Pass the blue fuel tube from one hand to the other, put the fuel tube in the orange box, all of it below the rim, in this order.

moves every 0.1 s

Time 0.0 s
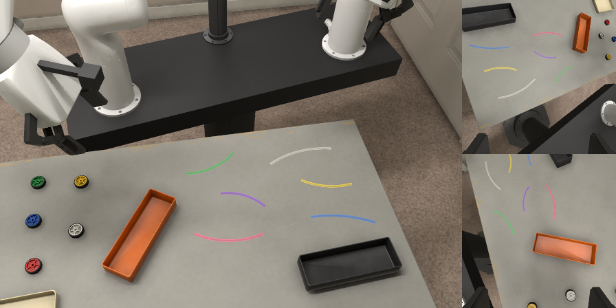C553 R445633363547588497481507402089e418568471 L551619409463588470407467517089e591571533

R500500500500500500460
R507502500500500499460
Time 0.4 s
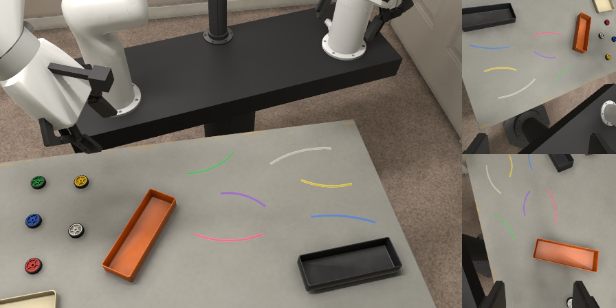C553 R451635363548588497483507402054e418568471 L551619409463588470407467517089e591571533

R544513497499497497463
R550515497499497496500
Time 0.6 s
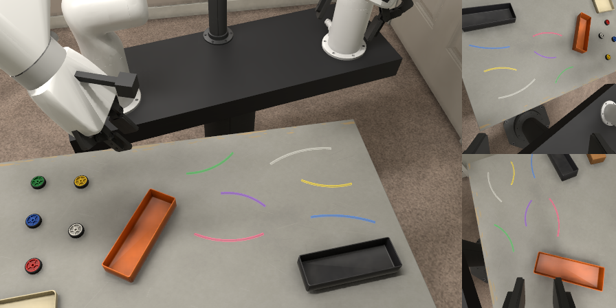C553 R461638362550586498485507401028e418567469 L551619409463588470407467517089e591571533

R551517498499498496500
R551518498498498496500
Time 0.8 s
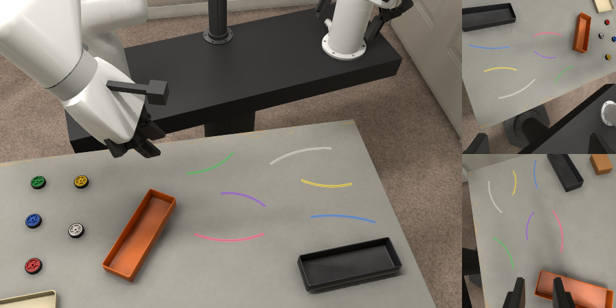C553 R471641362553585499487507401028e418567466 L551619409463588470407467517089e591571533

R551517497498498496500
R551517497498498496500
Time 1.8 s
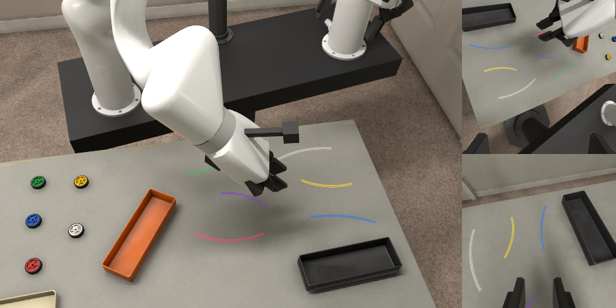C553 R525663359564577501497503400028e436565437 L551619409463588470407467517089e591571533

R547527497498497495500
R545529497498498495500
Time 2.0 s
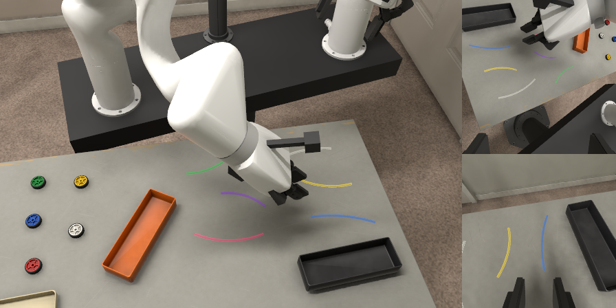C553 R534669359567574502500503400028e443568431 L551619409463588470407467517089e591571533

R543531497498498496500
R537533498498498496500
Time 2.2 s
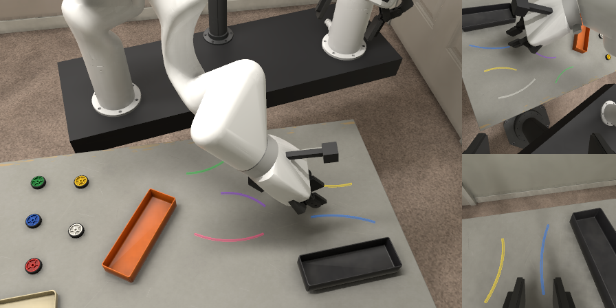C553 R544676358569573502502502400028e449571424 L551619409463588470407467517089e591571533

R529533499498498495500
R520529499499498496500
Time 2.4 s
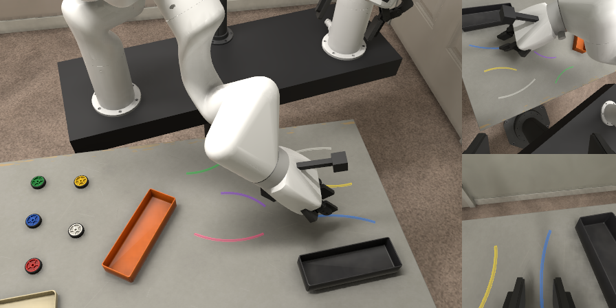C553 R549683359571570503503501400028e455576419 L551619409463588470407467517089e591571533

R513523499
R506512498499500498500
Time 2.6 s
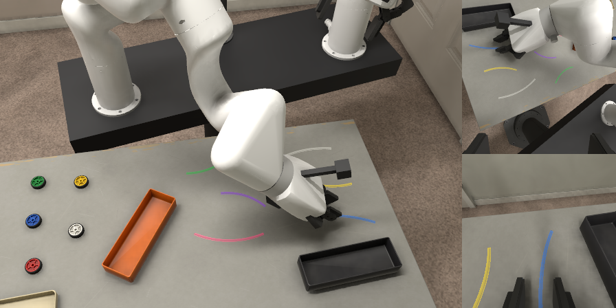C553 R551687358572570503504501400028e458579416 L551619409463588470407467517089e591571533

hold
hold
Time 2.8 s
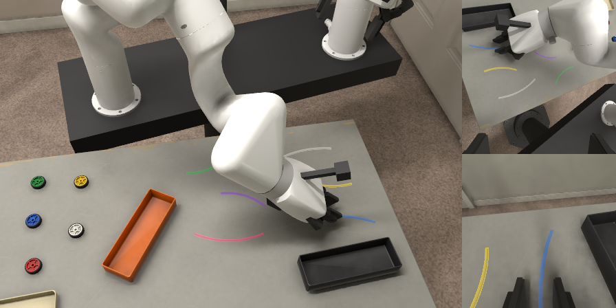C553 R551688358572569503504500400028e458580415 L551619409463588470407467517089e591571533

hold
hold
R500502500
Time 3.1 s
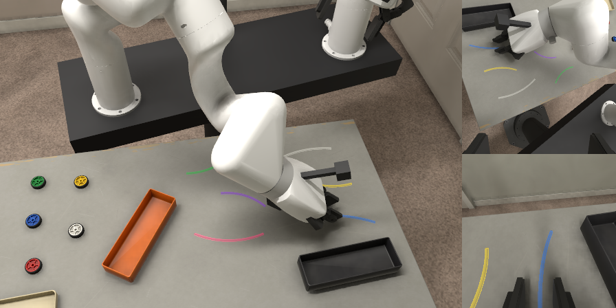C553 R551688358572569503504500400028e458579415 L551619409463588470407467517089e591571533

R500503500
R500504500
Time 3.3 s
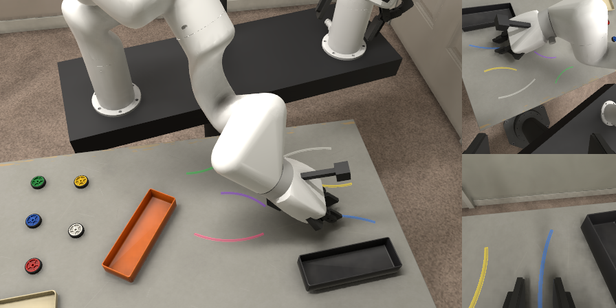C553 R551688358572569503504500400028e458580414 L551619409463588470407467517089e591571533

R500504500
R500505500
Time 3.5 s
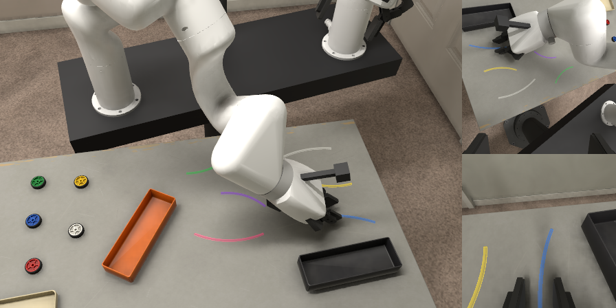C553 R551689358572569503504500400028e459580414 L551619409463588470407467517089e591571533

R500504500
R500503499
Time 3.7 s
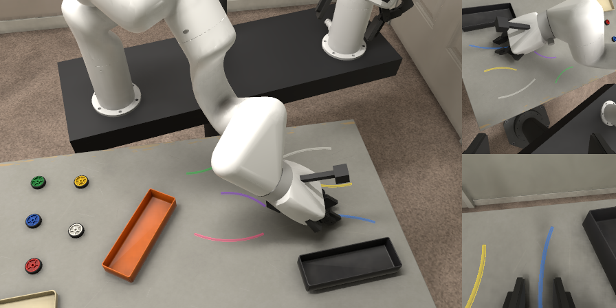C553 R551690358572569503504500400028e459581414 L551619409463588470407467517089e591571533

R500503500
R500500500
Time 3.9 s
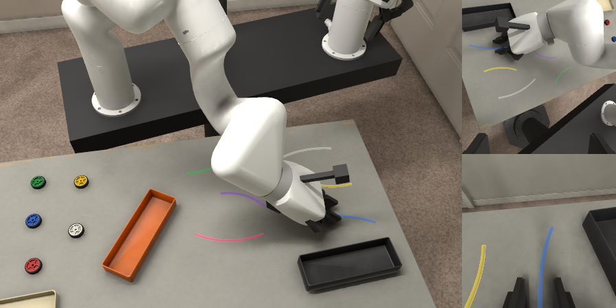C553 R551690358572569503504500400028e459581413 L551619409463588470407467517089e591571533

hold
hold
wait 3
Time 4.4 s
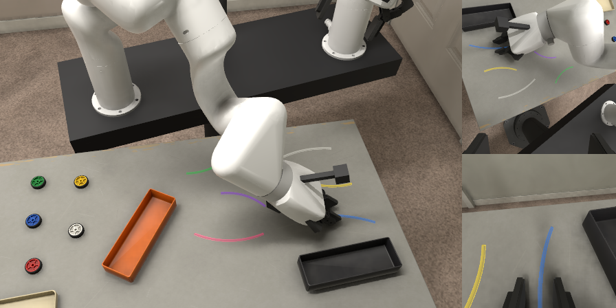C553 R551690358572569503504500400028e459581414 L551619409463588470407467517089e591571533

R500500500500500500472
hold
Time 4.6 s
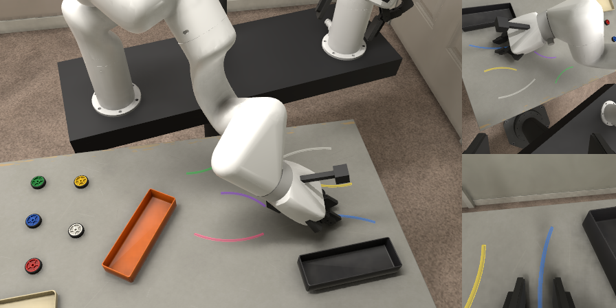C553 R551690358572569503504500400023e459581414 L551619409463588470407467517089e591571533

hold
hold
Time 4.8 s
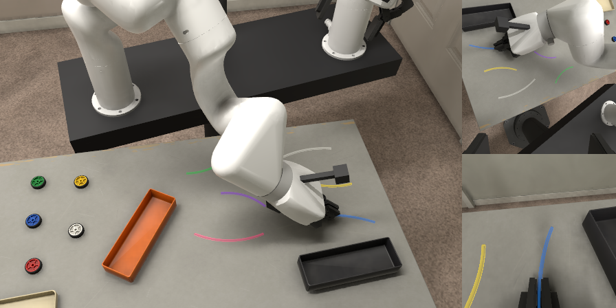C553 R551690358572569503504500400003e459581414 L551619409463588470407467517089e591571533

hold
hold
